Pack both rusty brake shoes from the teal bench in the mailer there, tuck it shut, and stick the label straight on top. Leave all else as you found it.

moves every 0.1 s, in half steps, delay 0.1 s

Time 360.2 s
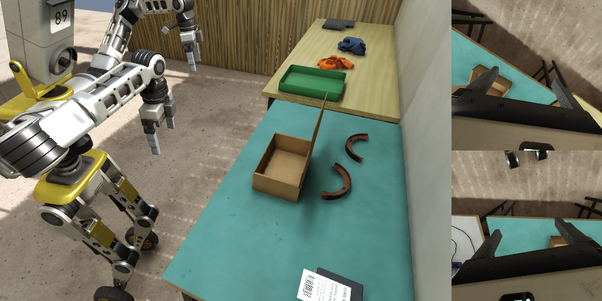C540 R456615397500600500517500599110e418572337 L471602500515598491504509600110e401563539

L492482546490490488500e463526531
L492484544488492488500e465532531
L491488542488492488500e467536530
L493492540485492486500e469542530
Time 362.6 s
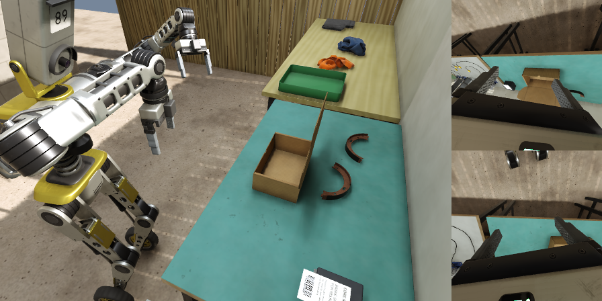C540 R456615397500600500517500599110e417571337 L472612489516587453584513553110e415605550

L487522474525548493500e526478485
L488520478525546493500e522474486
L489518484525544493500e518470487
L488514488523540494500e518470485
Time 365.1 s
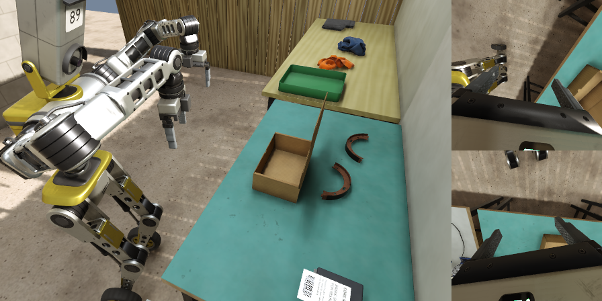C540 R470615406500600500506500600110e443571344 L469620495500600500598500479110e422586547

R500500502 L500500502 B546503563
B551503569
L500502502 B554504573
L500502500502500500500 B555504576
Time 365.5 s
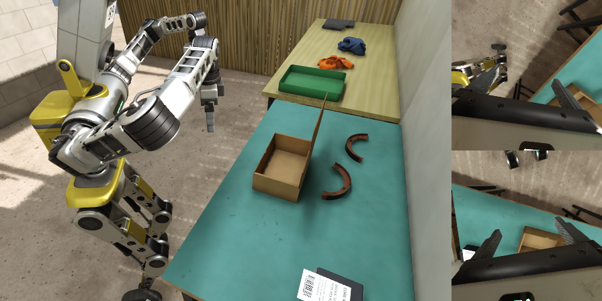C540 R494615427500600500486500599110e481571362 L475620515500600499600500499110e418586556

R500500502 B556504577
B556504578
B555504576
B553504573
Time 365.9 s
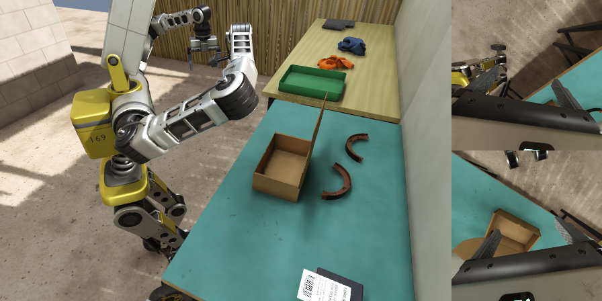C540 R516615458500600500462500593110e519571391 L477620538500600500597500523110e411586565

R498500500 B550504569
B546503564
B541502557
B535501549
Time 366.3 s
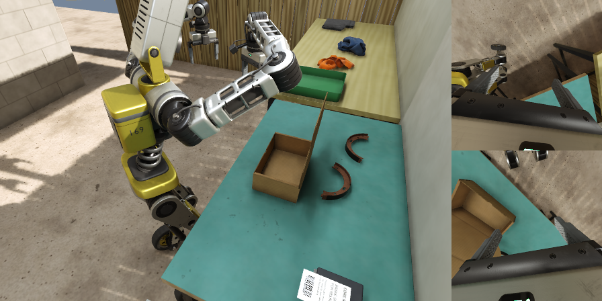C540 R529615489500600500444500583110e544571422 L474620559500600500590500543110e405586571

B529501540
L500498498 B522501530
R500500498 B515500520
B507500510
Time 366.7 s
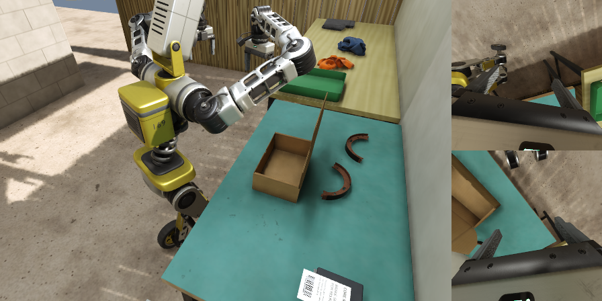C540 R533615506500600500435500576110e555571439 L470620570500600500585500553110e401586573

R501498496 L502498498
R499498496
hold
hold
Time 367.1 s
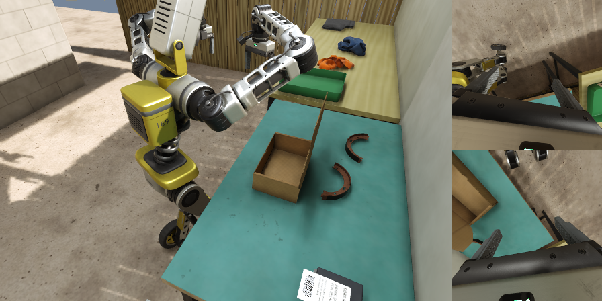C540 R533615507500600500434500575110e555571439 L470620570500600500584500554110e401586573

hold
hold
R518492478506520499460 L512482508500500500460
R539484454512544498460 L526464518500500500460
R555476435518560497460 L532456519500500500460
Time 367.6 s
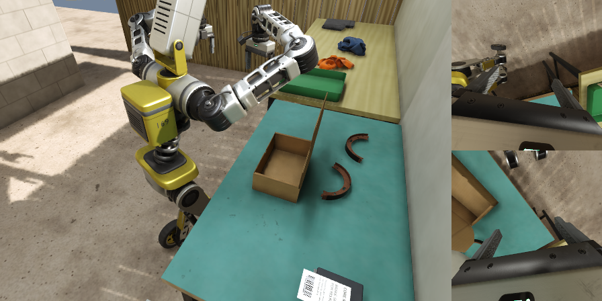C540 R536614504501600503443498582094e557571432 L472617572500600500584500554085e404584573

R564472425522572496477 L528462517500500500485
R569468418524580500500e500510376 L514478512
R574468413525582506500e492520377
R573468412526584510500 L500498500
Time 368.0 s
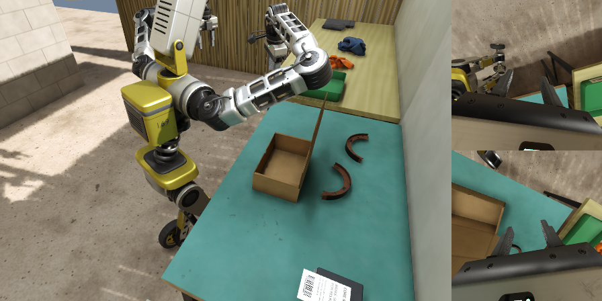C540 R550608487508598518495482598056e557574405 L476611575500600500584500554056e409581573

R573470412526584511500
R574472413527584515500
R573474412526584520500
R573478410527584524500
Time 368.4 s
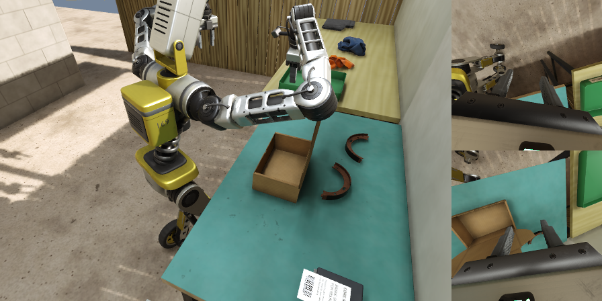C540 R567601467513594532557466575056e554585385 L476611575500600500584500554056e409581573

R571484410527584528500
R571492410524586532500
R571500410522586533500
R567514409519584535500
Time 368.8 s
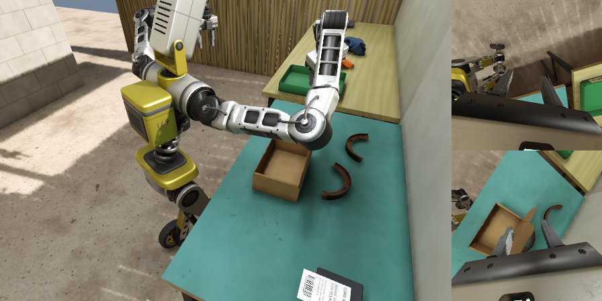C540 R583598447517590541595475516056e549596374 L476611575500600500584500554056e409581573

R563530409515582536500
R558550414508580535500
R549566420502574534500
R537582426495566531500
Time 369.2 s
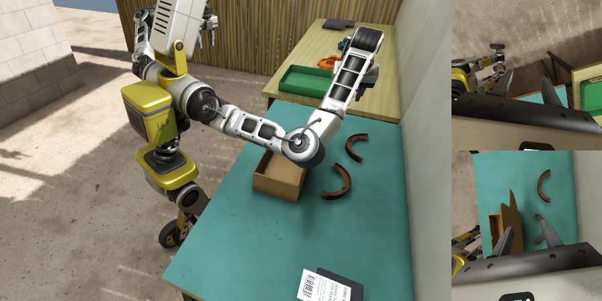C540 R596607427517590539589503455056e546605368 L476611575500600500584500554056e409581573

R529596436490558526500
R521606445485548521500
R514610453483538519500e486530488 Le498500500
R507614460481530518500
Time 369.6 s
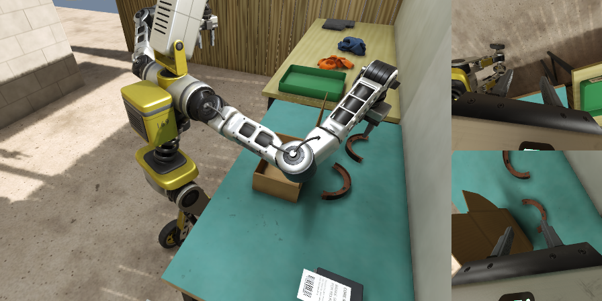C540 R602629413512596525561513422056e542611365 L476611575500600500584500554056e409581573

R504614465480526514500
R499614470478520512500
R495606474480516512500
R494590481483512509500
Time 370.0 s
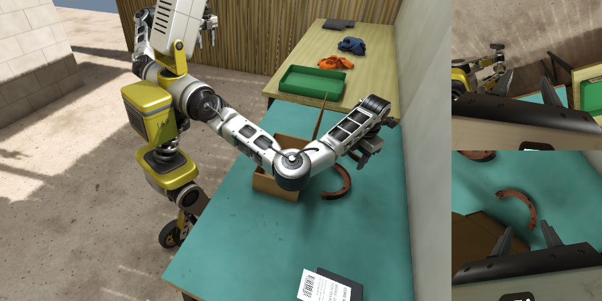C540 R602654406504600508545505411056e540613363 L476611575500600500584500554056e409581573

R497570484487508506500
R499540492492504503500
R500512498
hold
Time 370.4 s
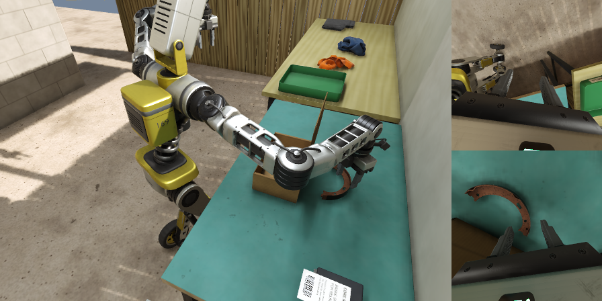C540 R602667403500600500540500408056e541613364 L476611575500600500584500554056e409581573

hold
hold
R498518502
R497540505
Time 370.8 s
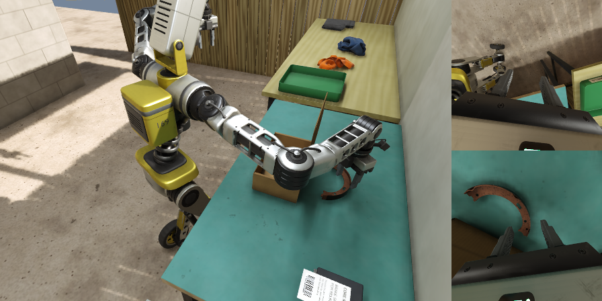C540 R601668403500600500540500408056e541613364 L476611575500600500584500554056e409581573

R497552505500498500500
R498556502
R500554500
R500548500
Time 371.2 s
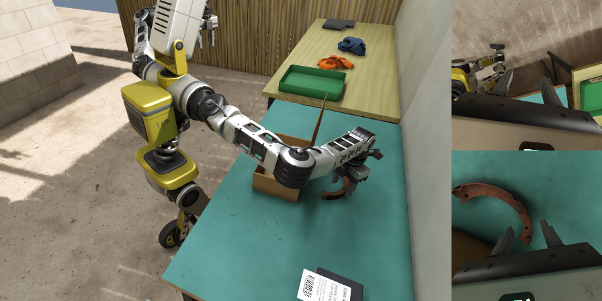C540 R601680404500600500540500409056e542612365 L476611575500600500584500554056e409581573

R500536500
R500524500
R500512500
R500504500
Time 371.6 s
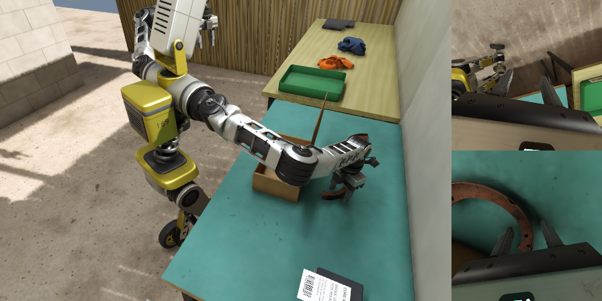C540 R601686404500600500540500409056e543612366 L476611575500600500584500554056e409581573

hold
R500500500500500500460
R500500500500500500460
R500500500500500500460
R500500500500500500477
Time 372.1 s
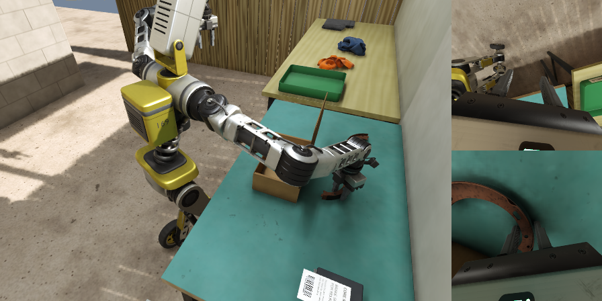C540 R601686404500600500540500409023e543611366 L476611575500600500584500554056e409581573

R500498500
R500490500
R500476500
R500454502
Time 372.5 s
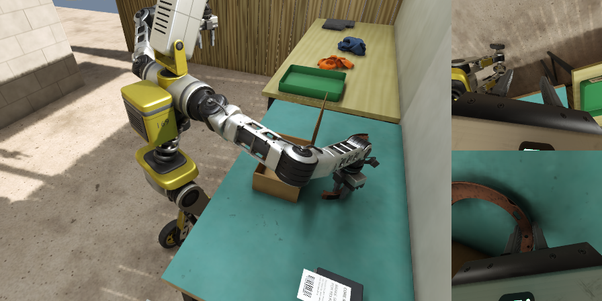C540 R601684404500600500540500409023e542612365 L476611575500600500584500554056e409581573

R500434502
R500418500
R500410500
R500418500
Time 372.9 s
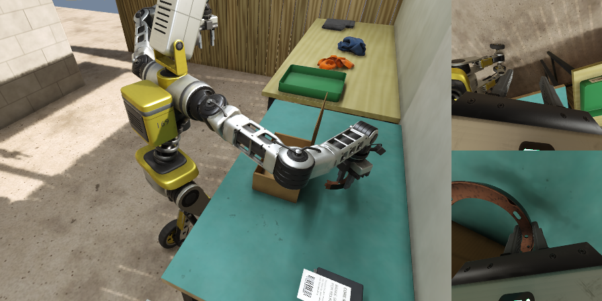C540 R601667404500600500540500409023e541612364 L476611575500600500584500554056e409581573

R500436500
R500464502
R500488502
hold
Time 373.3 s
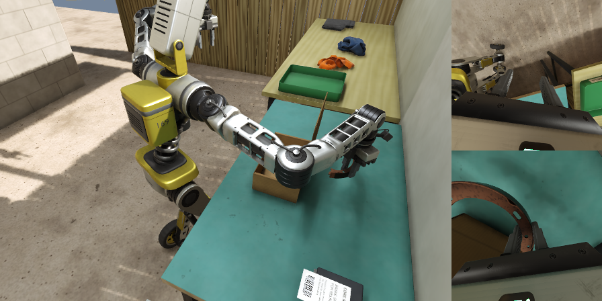C540 R601658404500600500540500409023e541611364 L476611575500600500584500554056e409581573

hold
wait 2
B500500495
B502500488
B503500479
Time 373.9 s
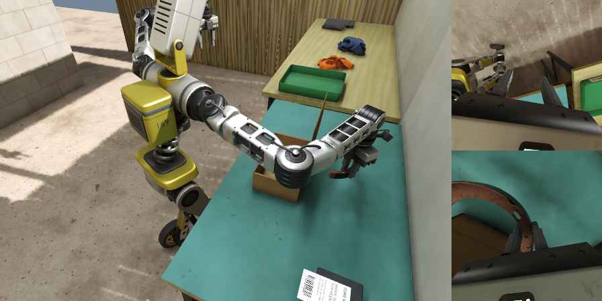C540 R600658402500600500539500408023e540611363 L478611574500600500585500552056e411581574

R500500498 B505500471
L502500500 B506500463
B507500455
B508499448
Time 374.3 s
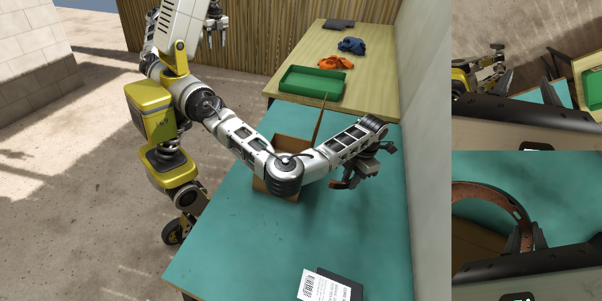C540 R595658386500600500528500404023e531611355 L494611572500600500590500543056e427581579

R500498498 B509499442
B510499437
L500500500 B511500432
B512500427
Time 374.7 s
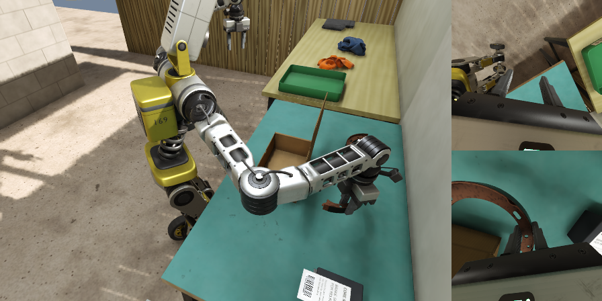C540 R583658361500600500509500400023e514611343 L519611563500600500597500524056e455581583

L502500500 B512499424
B512499422
R500500498 L500500498 B512499420
B513499419
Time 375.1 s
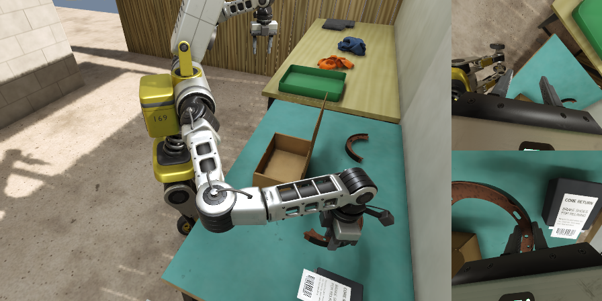C540 R561658334500600500485500401023e489612333 L548611545500600500600500500056e490581580

B513499420
B512499422
B512499424
B511499427
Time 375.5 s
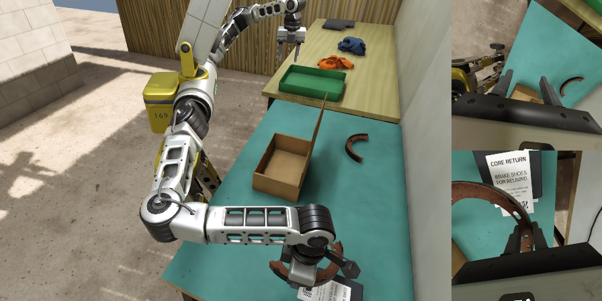C540 R533658313500600500462500408023e463612330 L571611521500600500597500476056e524581569

B511499431
B510499436
B509500441
R500498502 B508500447
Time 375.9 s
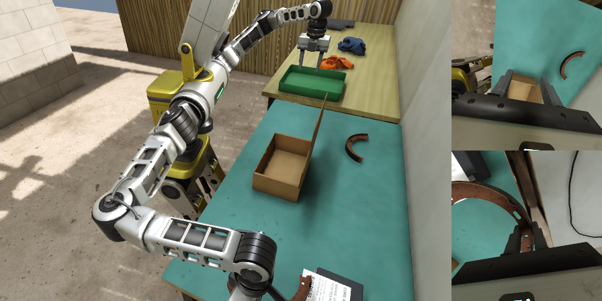C540 R506658301500600500444500417023e441612332 L586611497500600500590500457056e549581554

L498500502 B507500455
R502498502 B506500462
L500500502 B505500470
B504500478
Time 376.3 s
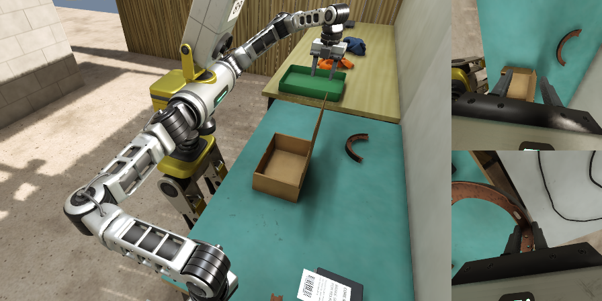C540 R490658297500600500434500425023e428611335 L592611482500600500584500446056e562581543

R502500500 L500500502 B502500487
L498500502 B501500494
R502498502
L500500502
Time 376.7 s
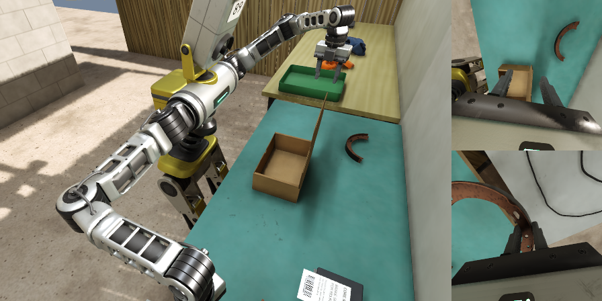C540 R486658297500600500432500427023e426611336 L593611479500600500583500444056e565581540

hold
hold
hold
R507498519500476500500 L516522499
R513498540500450500500 L534544498500498500500
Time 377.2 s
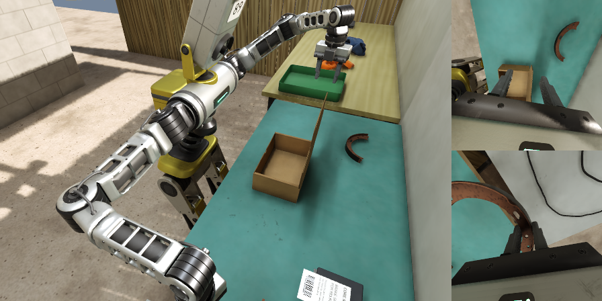C540 R487658297500600500434500425023e426611336 L594611479500600500583500444056e565582540

R520496555500432500500 L548562495
R524496563500418498500 L556572494500498500500
R525498569502410498500 L560578495500498500500
R525496573502408500500 L562582495500498500500e517522483
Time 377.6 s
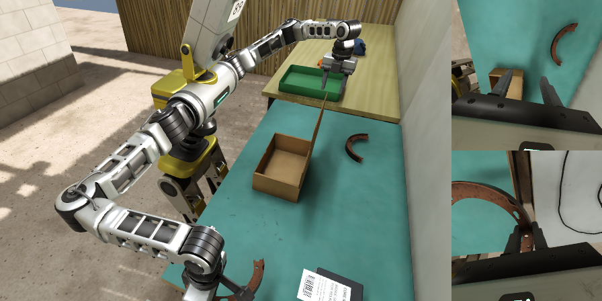C540 R491658310500600499485499401023e425612336 L605626478499600500584501445056e569587538

R526496575500406500500 L564584495500496498500e518518476
R526496575500406500500 L564582495
R526496575502406500500 L564582495500498498500
R528496574502406500500 L564582495500498500500
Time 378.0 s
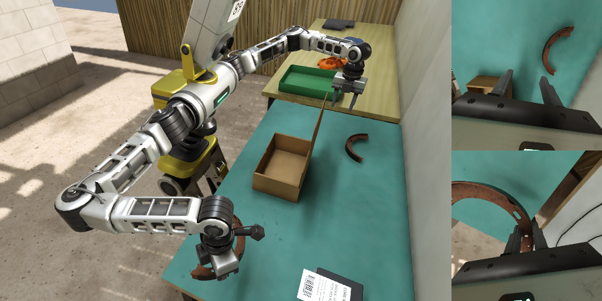C540 R497657326500600499554499416023e426611336 L619644477500600500585501447056e574593531

R528496574502404500500 L562580495498496500500
R528498574502404500500 L560576493
R528496574500406500500 L550564495500498498500
R525496573500406500500 L538550495
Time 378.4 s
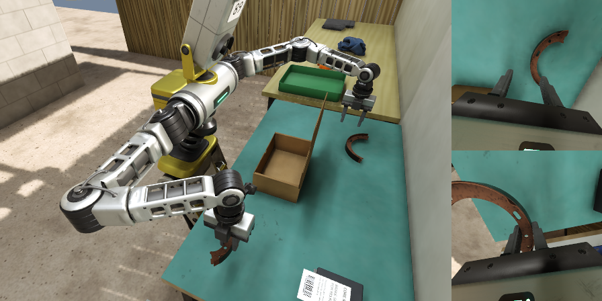C540 R503657343500600499597499475023e433608333 L632662476499600500586501449056e579601522

R525496573502406500500 L522526496
R526496575502406502500e555466488
R526496575500406502500e565460488 L502498500
R527496572500406500500e568464492
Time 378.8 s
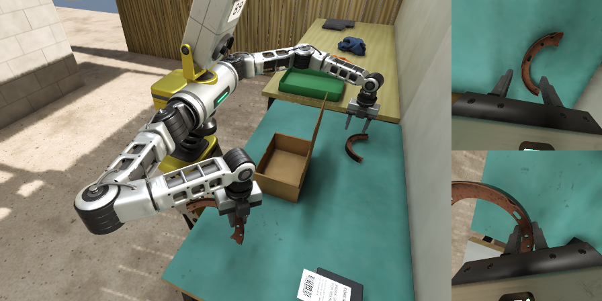C540 R509656359500600499589500546023e445601330 L636667475500600500586500449056e579603519

R526498575502406500500e572468495 Le498492498
R526496575500406500500
R526496575500404500500
R527496572500406502500
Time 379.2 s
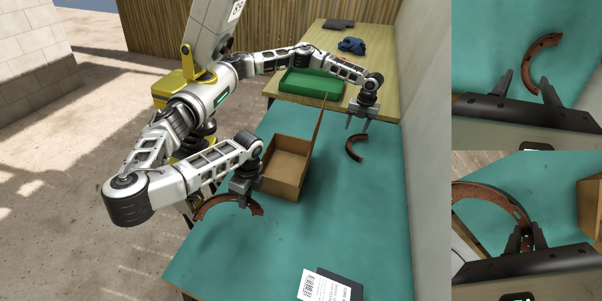C540 R515656376501600499535500594023e463594329 L636666475500600500586500449056e579602519

R525496571500410502500e589472519
R524498567500414500500e581476522
R521498557500426500500e569486520
R516498544500444500500e554492519
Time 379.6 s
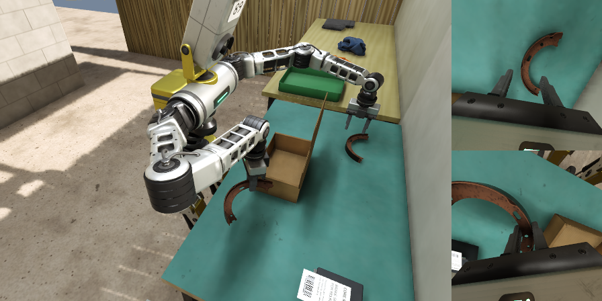C540 R520655391500600500468501595023e481590334 L636667475500600500586500449056e579602519

R508498523500468500500e528494511
R501498508
R500498500
hold
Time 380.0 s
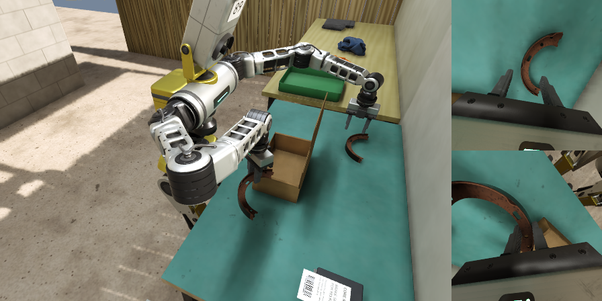C540 R522655396500600500449500586023e485589335 L636667475500600500586500449056e579602519

hold
hold
L498520502
L496540503
L496552503
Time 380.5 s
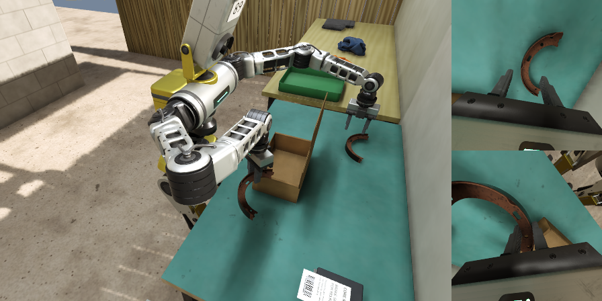C540 R522655396501600500450500586023e484589335 L636670475500600500586500449056e579604519

L496556503
L498554502
L500548500
L500536500
